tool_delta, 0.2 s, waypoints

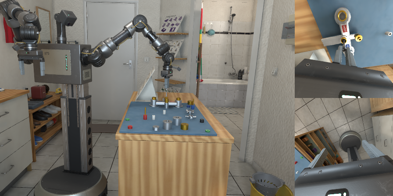R -612 148 1250, 0 100 0, -98 0 20, 110. L 149 273 1688, 0 100 0, -43 0 -90, 12. Base. Camera 1292, 1 21 98, 100 -3 0

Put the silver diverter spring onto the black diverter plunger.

R500501500 L500500504500500499488 B499500500
